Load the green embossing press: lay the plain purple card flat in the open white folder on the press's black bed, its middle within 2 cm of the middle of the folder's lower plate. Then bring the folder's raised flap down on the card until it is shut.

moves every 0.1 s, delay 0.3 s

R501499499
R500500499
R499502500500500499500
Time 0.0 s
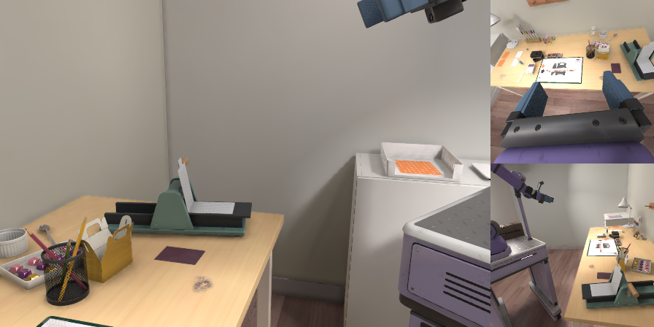C514 R541486395409542506507500600094e652402442

R497505501500501497500
R495509502500501496500
R492513503500501494500
R490516504500501493500
R488520505499501491500
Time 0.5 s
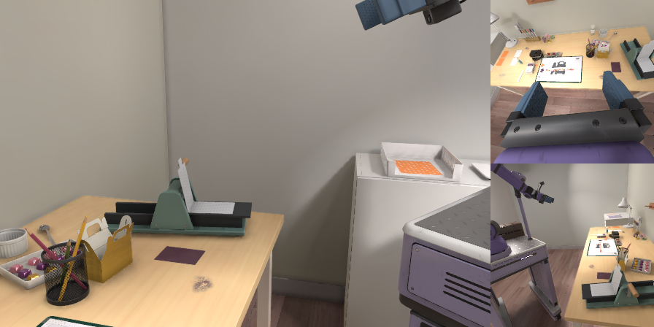C514 R540487395411544507507500600094e650402441

R486523506499502490500
R485527506498502489500
R484530506498501488500
R483531507497501488500e469506492
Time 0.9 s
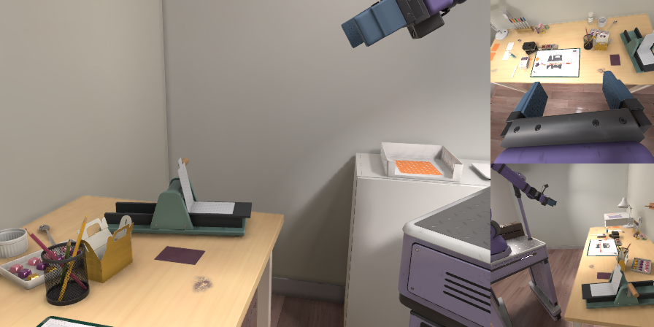C514 R535495397417555508509500600094e641403439

R481534508496502488500e467508491
R480536508496501488500e463510492
R479538510495501488500e461512493
R478539510494501489500e460514493
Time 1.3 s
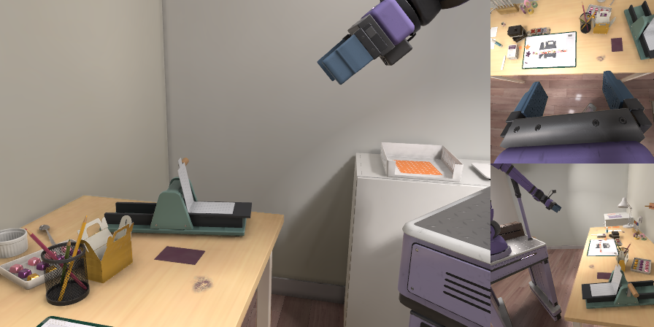C514 R527509401428569507511502599094e627406436

R477539510494502490500e459516493
R476540512494502491500e458519493
R474540515493502493500e458521493
R472540517493502495500e458523494
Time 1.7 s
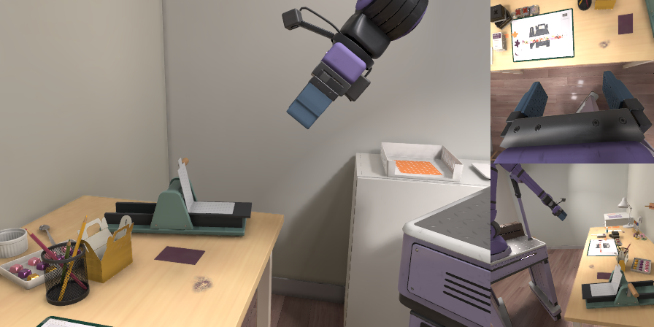C514 R517527405442581502514508599094e609412433

R471541520494502497500e458526494
R470541523495502499500
R471539525496502501500
R471538528496503503500e464531494
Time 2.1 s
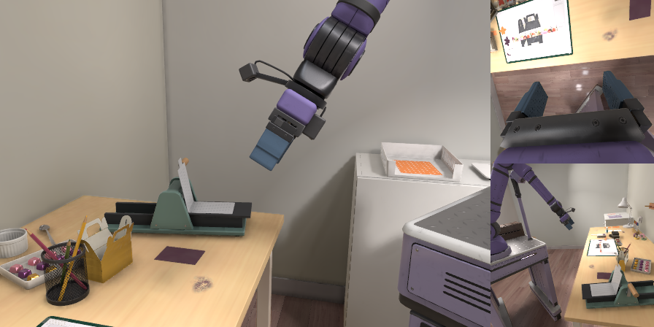C514 R504545412450586495518516597094e590423431

R471536530498503504500e465532496
R471535534500503506500e467534496
R473534536501503507500e469535496
R475532538502503508500e471535496
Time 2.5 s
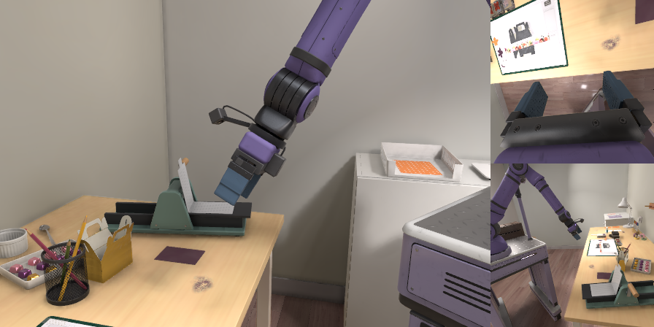C514 R491563425448585492522523595094e573436430

R477529539504502508500e474535496
R479527540506502508500e476535497
R482524540506502509500e478534498
R485521538507502509500e481532498
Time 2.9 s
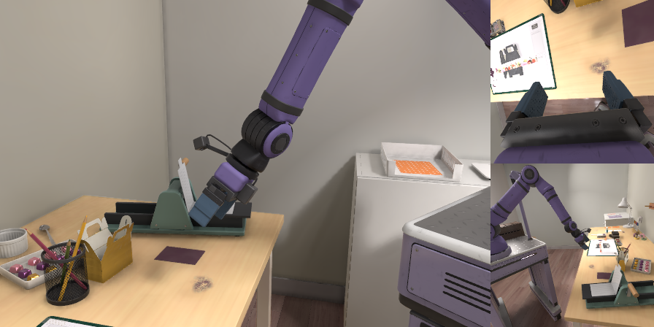C514 R479578441439579496523523595094e560452429

R487519537508502508500e483531498
R489516535508502507500e485529499
R491513531508501507500e488527499
R493511528507501506500e489524499
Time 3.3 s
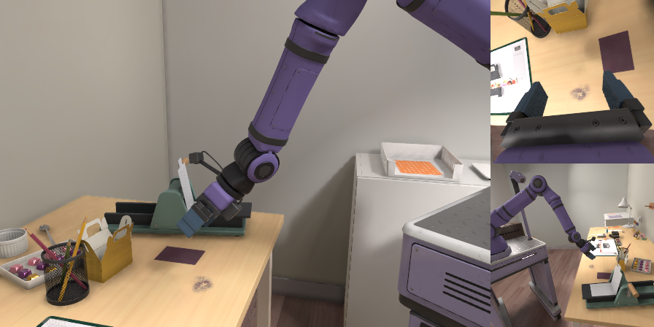C514 R471589459430571505524516596094e551466429

R494508525507501505500e491521499
R496507522507500505500e493519500
R497505517505500504500e494516500
R498503513504501503500e496512500
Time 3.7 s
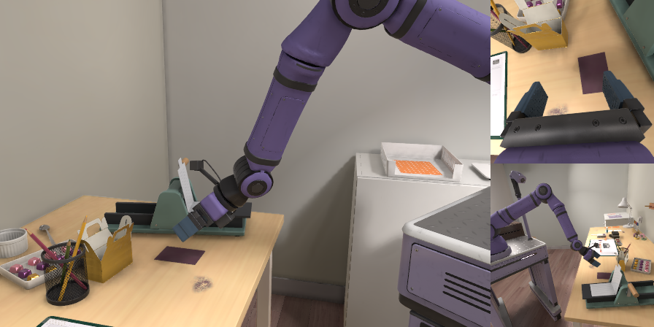C514 R466596473424564514524507597094e546477429

R500502509503501502500
R500501505502500502500
hold
R501499500
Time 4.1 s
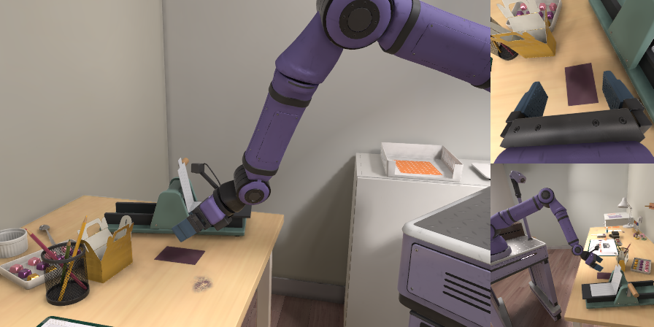C514 R465598480421558519524501597094e544482429

hold
hold
hold
hold
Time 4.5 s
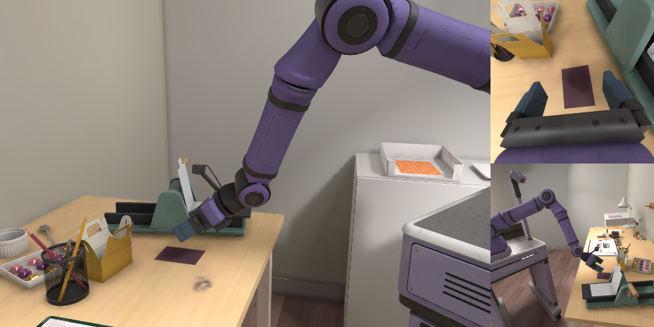C514 R465599481420557520524500597094e544483429

R502498500
hold
hold
R501498499
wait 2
R492504502500500500484
R482511505500500500460
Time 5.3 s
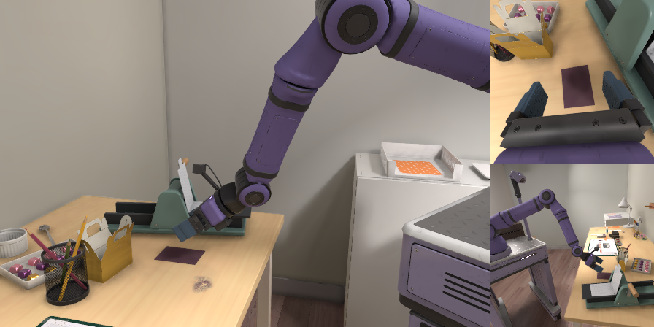C514 R465598481420557520524500597094e544483429

R473516507500500501471
R467518508501500501466
R465521509
R468521508500500501493
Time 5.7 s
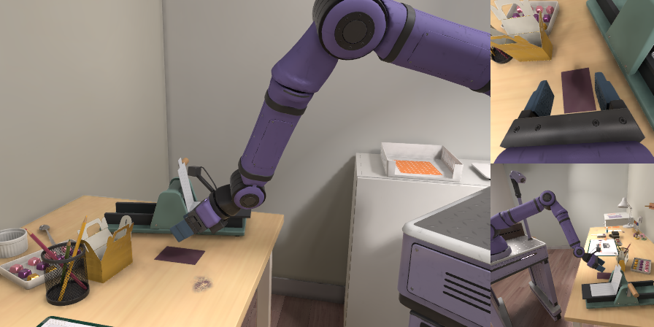C514 R459602482420557520524500597052e542490432

R480516506
R492511501
R498507500
R501506500
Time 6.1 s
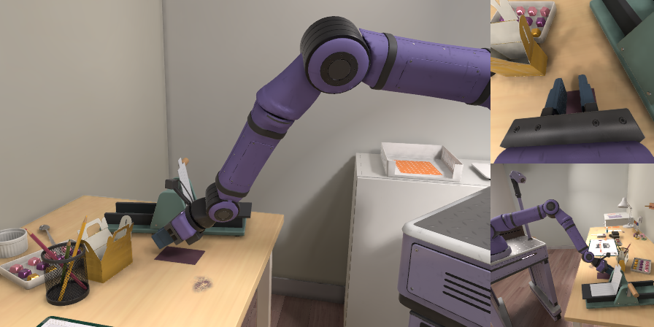C514 R445611486420556520524500597024e538504437

R501503500e499503504
hold
hold
R505502500
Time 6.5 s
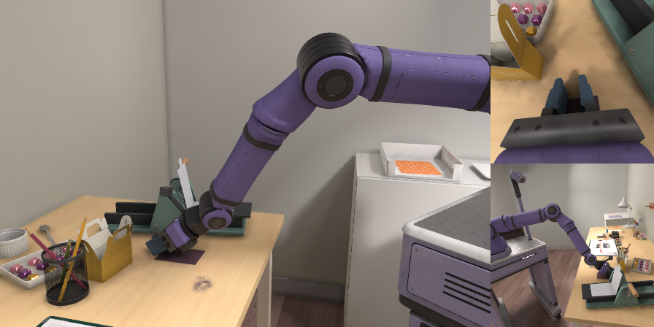C514 R443614486420556520524500597024e538506437

R510502498
R522502495
R532501493
R535501492
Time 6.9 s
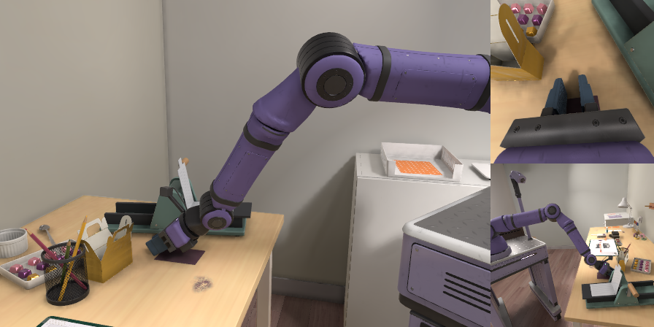C514 R444614486419555520524500597024e538506437

R534501492
R535501491
R535501492e503489491
R534501492e503491492
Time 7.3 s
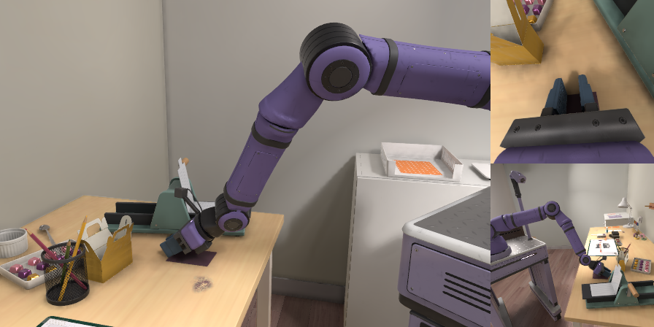C514 R456614483419555520524500597024e540501430

R534501492e503492491
R533501492e503494491
R535501492500500499500e503494491
R535501492
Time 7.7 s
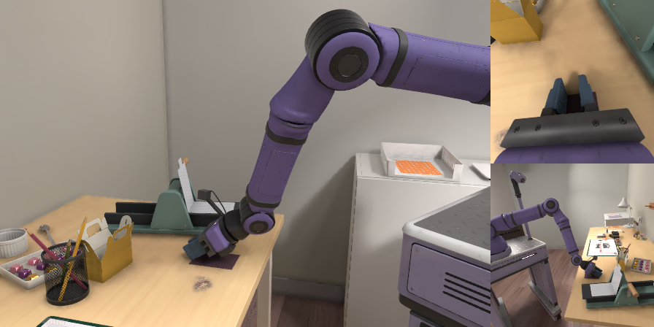C514 R470614480419555520524500597024e541496426

R534501492
R529501493
R524501494
R516500496
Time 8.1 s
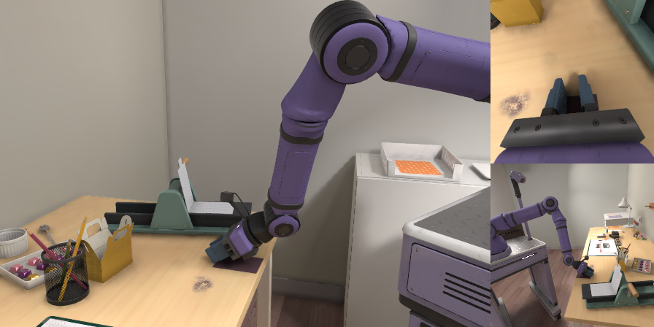C514 R484614477419555520524500597024e542494421

hold
hold
hold
R504491500500500499517
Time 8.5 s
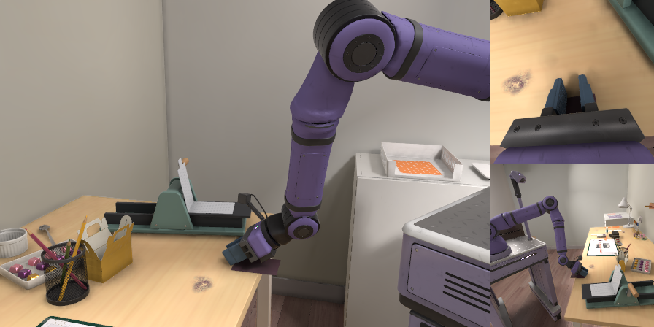C514 R491614474419555520524500597024e543493419

R508484499500500499540
R521486495499500500540
R537495491499500499540
R544499489500500499525e503496491
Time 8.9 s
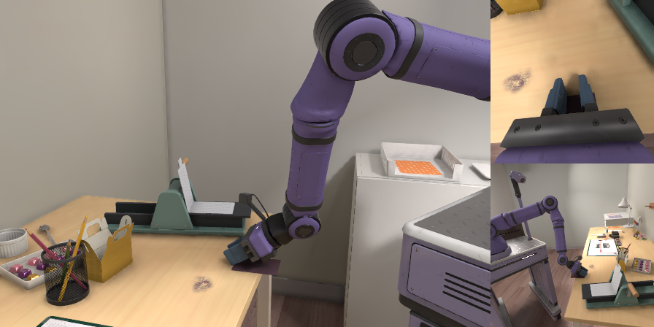C514 R492612474420556520524499597034e544490419

R541499491
R525499495
hold
R501500499500500499500
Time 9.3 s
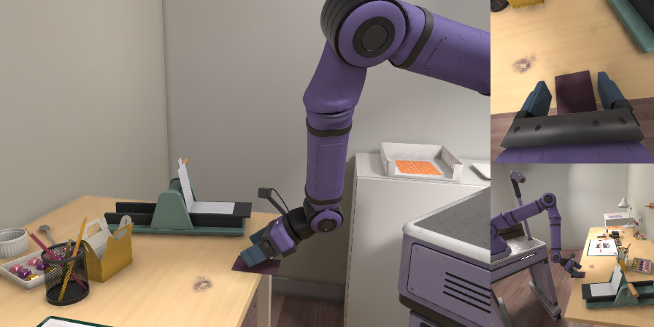C514 R508610471420557520524500597089e546488415

hold
hold
hold
R501503499500499501497
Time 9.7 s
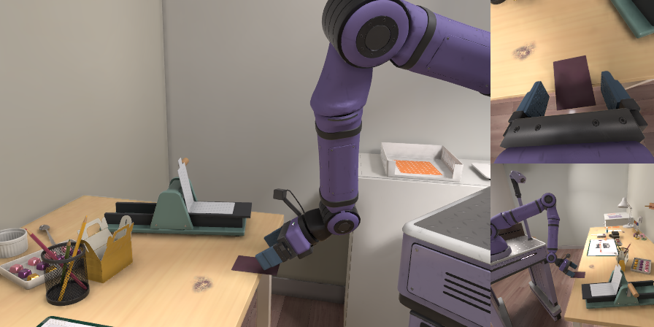C514 R512610470421558520524500597089e546488415

R501508499500498501496
R502511499500498500500
R502510498500498500497
hold
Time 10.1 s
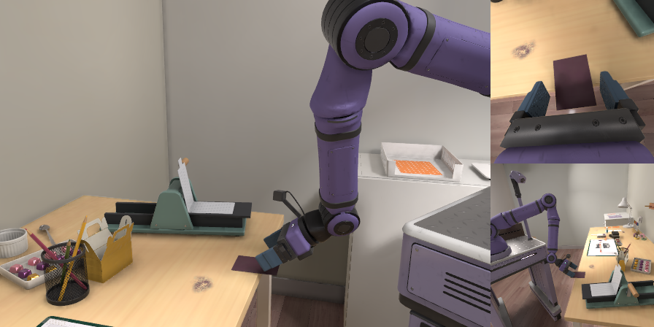C514 R511612469420557519523500597085e545490415

R501500500500500500497
R501499500
R501499500500500500497
hold
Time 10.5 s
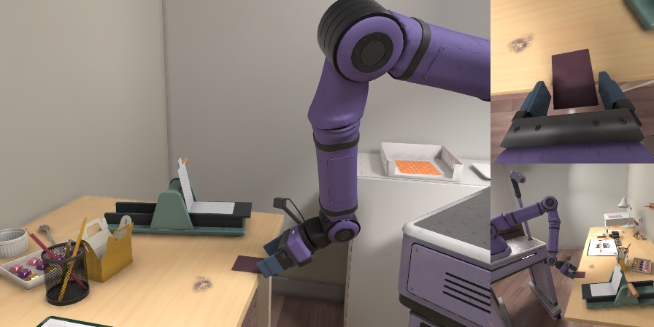C514 R512615469420557517521500598079e544493415

R501499500500500500497
hold
hold
R500489502
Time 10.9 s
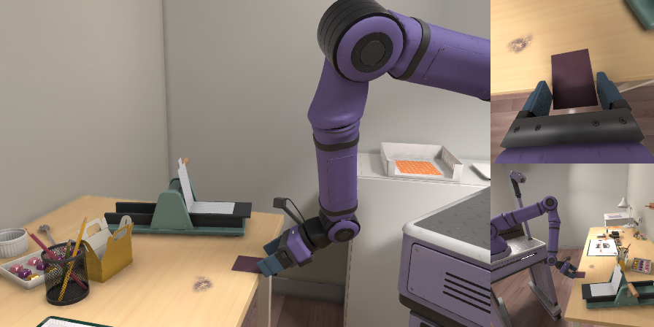C514 R512615469420558517521500598074e544493415

R498478506
R496469509
R495464512
R492463518e508465517
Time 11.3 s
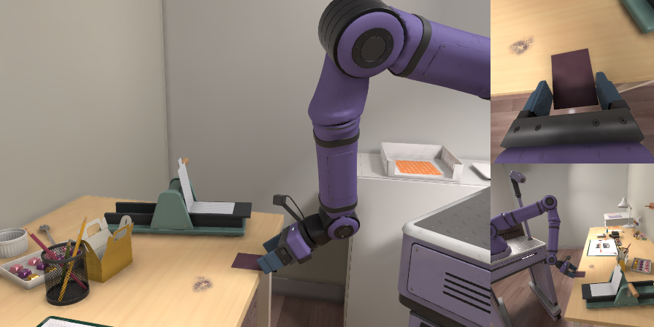C514 R511611471420557517521500598074e545489416

R490467524500499500500e506469523
R487475532500497500500e502479530
R484483539500496499500e498488537
R483490544500496499500
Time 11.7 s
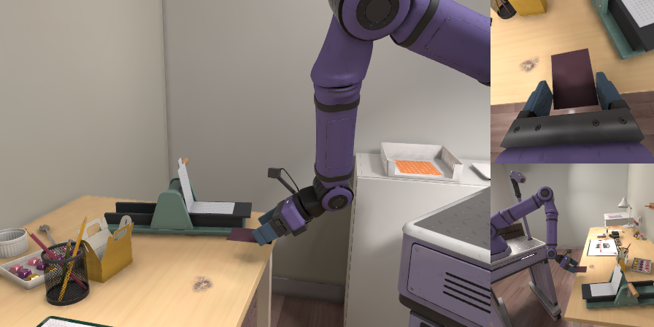C514 R508596478420558517521500598074e548475422

R484495545500496498500
R485499545500496498500
R486500547500496499500
R488502547500496499500
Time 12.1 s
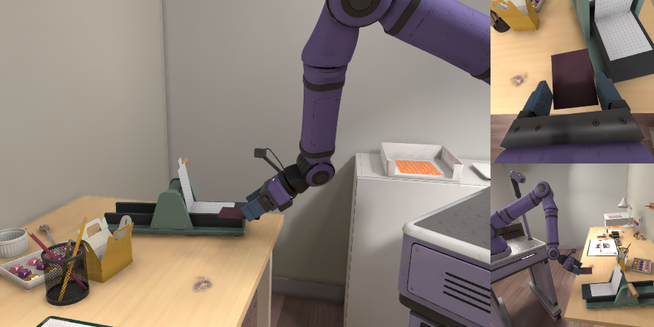C514 R500592497420559512515500599074e547472439

R488502545500496499500
R490502538500497499500
R493501529499498499500
R497500515500499500500
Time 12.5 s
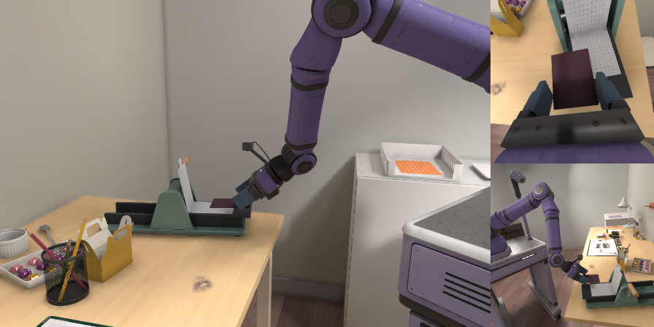C514 R494593518421561507508499600074e545476456

R500499505
hold
hold
R490504500
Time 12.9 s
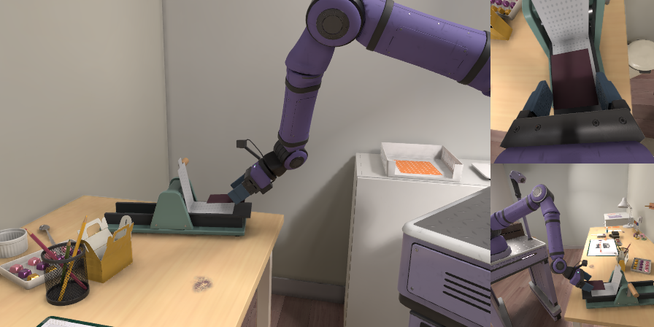C514 R492593526422562505506500600074e545479463

R479509501
R478511501
R482510501
R490510501
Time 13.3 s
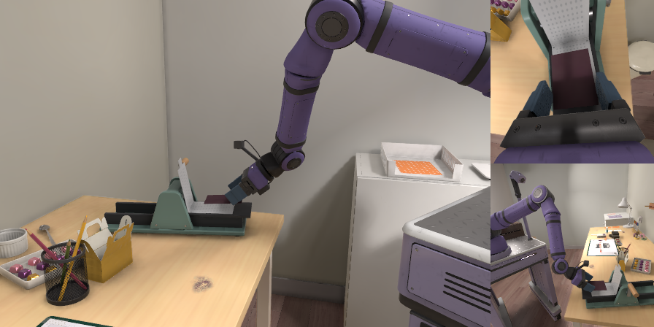C514 R488596527422562505506499600074e544482463

R497507500
hold
R501500499
hold
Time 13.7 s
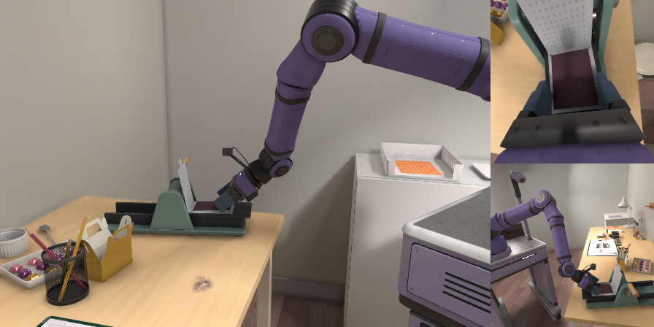C514 R482600527421562505506499600074e543487464

hold
R501501499499500500512
hold
hold
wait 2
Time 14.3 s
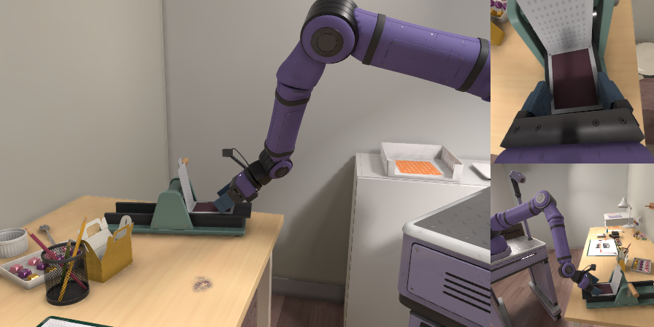C514 R482600527421561505506500600086e543487464

hold
R501490499
R500479499499500500497
R496467500
R490461500500499501486
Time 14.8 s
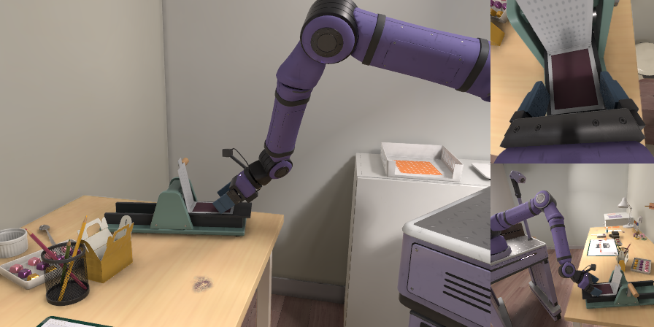C514 R482599527421562505506500600086e543486464

R481460500500499502500
R472461500500500504486
R468462501500500504500
R468464501501500504492
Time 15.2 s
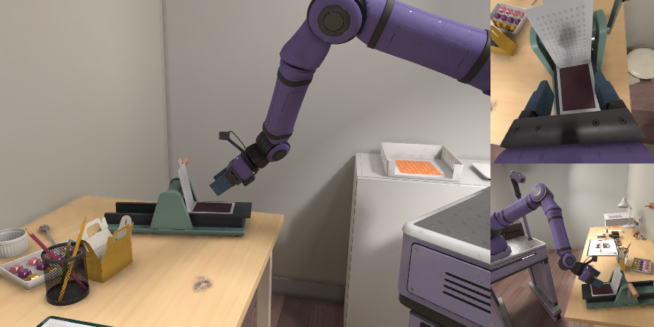C514 R477584527420560504506500600070e547475463

R473469501501500504500
R478476500500499503500
R488486501
R498495500
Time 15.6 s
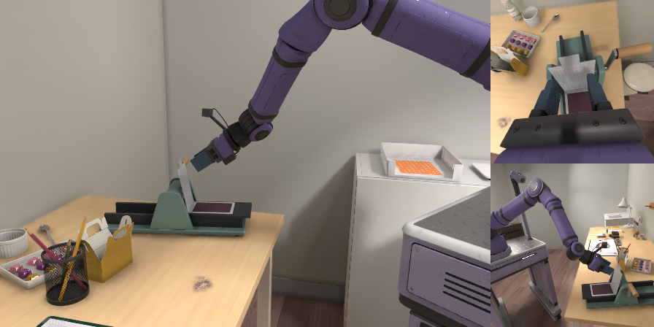C514 R464569528417556505506500600048e549470463

R501498499
hold
R500499500500500501497
R493501500500501501496
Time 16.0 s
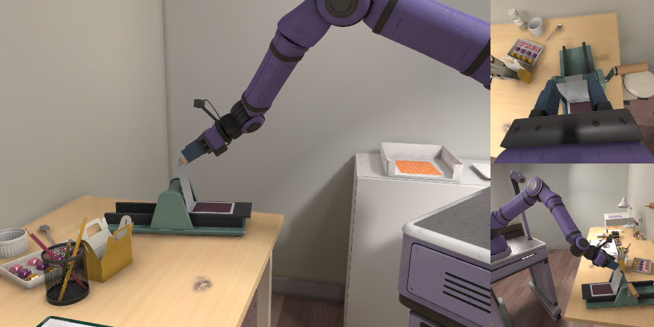C514 R460565528416555504505500600048e549469463

R485503500
R481503500500500500497
R483503501
R490501500
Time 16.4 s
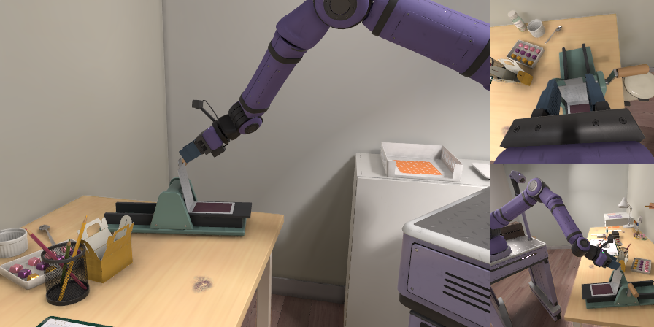C514 R457566528416554505506500600044e548472464

hold
hold
R501499500501500500497
R501499500501500500496
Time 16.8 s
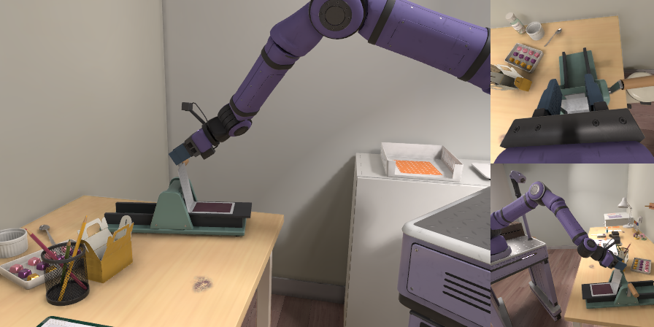C514 R452567529416554505506500600041e547475465

R501499499500500500500
R501499499500500500497
hold
R501498499500500500497
